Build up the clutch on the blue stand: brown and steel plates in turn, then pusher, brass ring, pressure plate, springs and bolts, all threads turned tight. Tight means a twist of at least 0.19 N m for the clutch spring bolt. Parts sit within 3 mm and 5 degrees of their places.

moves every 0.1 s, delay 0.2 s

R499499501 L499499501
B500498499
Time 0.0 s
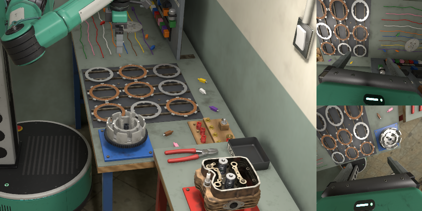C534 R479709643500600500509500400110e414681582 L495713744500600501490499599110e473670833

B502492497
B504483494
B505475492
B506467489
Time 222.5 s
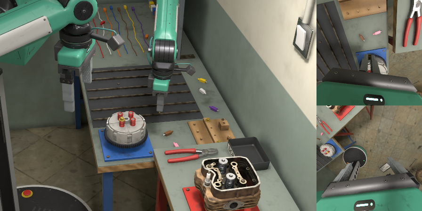C534 R466663493500600500480500402110e385634454 L515754615500600500490500400009e513669703

L480491500500481501500
L480493500500481501500
L480494500500481500500e500503498
L480497500500482500500e500503497
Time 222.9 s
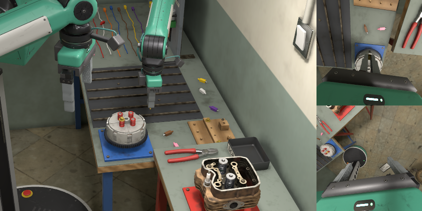C534 R466663493500600500480500402110e385634454 L506750614500600500519500402009e513670704

L479499501500481500500
L479500501500481500500
L479501501500482501500
L484503500500486501500
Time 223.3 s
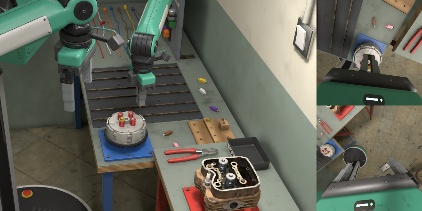C534 R466663493500600500480500402110e385634454 L498749614500600500545500411009e513672703

L490506501500491500500
L495505501
L498504501500499500500
hold
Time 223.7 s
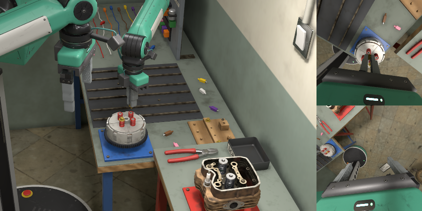C534 R466663493500600500480500402110e385634454 L492750613500600500563500422009e512677702

hold
hold
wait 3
L499502502
L499505503
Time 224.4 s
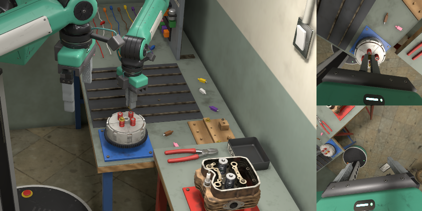C534 R466663493500600500480500402110e385634454 L491751613500600500564500423009e511678702

L500506502
L500506501
L499505501
L499505501
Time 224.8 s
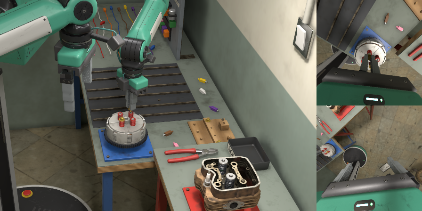C534 R466663493500600500480500402110e385634454 L491754614500600500564500423009e511679702

hold
hold
hold
L499502501
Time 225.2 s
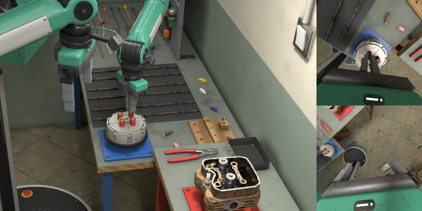C534 R466663493500600500480500402110e385634454 L491756614500600500564500423009e511680702

L499504501500503499500
L499503501500522499500e505490495
L499500501500543500500
L499500501500552500500
L499500501500554500500e507481492
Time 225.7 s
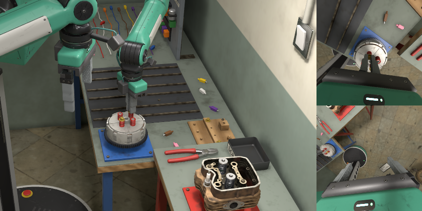C534 R466663493500600500480500402110e385634454 L491756614500600500553500415009e511678701

L499500501500555499500
L499500501499554499500
L499500501500554500500e506481491
L499500501500555500500
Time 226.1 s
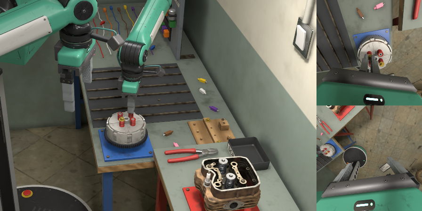C534 R466663493500600500480500402110e385634454 L491756614500600500477500403009e514670698

L499500501500554499500
L499500501499554499500e504482490
L499500501499554500500
L499500502500554500500
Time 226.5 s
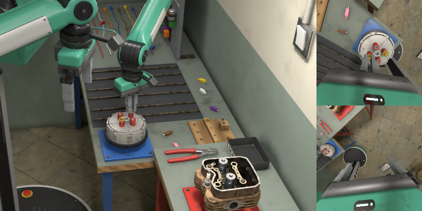C534 R466663493500600500480500402110e385634454 L491756613500600500414500449009e517663694

L499500502500555499500e503482488
L499500502500554499500
L499500501500555499500e502483486
L499500501500554499500
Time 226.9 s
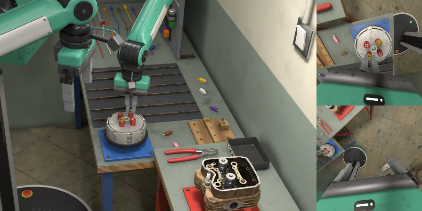C534 R466663493500600500480500402110e385634454 L491757613500600500404500526009e518655689

L499500501500554500500e501490493
L499500501500555500500e500498496
L499500501500555499500
L499500501500555499500e500503499
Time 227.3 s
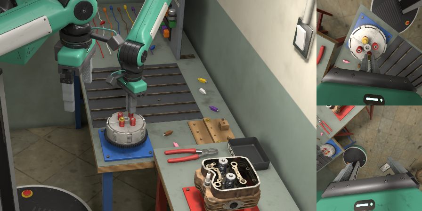C534 R466663493500600500480500402110e385634454 L491757614500600500452500588009e519649685

L499500501500554499500
L499500501499554500500e500502502
L499500501500555500500e500501499
L499500501500554499500e501507503
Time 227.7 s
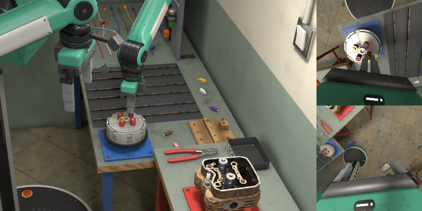C534 R466663493500600500480500402110e385634454 L491757614500600500530500595009e519648684

L499500501499554499500
L499500501499551500500
L499500501500533500500
hold
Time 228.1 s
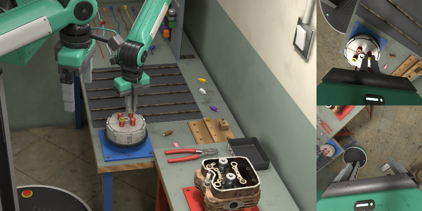C534 R466663493500600500480500402110e385634454 L491757614500600500590500544009e519648685

hold
hold
L499498501500500500514
L499497501500496500500
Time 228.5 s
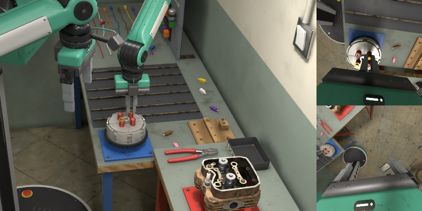C534 R466663493500600500480500402110e385634454 L491757614500600500599500517009e519646683

L499497501500477500500
L499499501500458500500
L499499501500448500500
L500499501500446500500
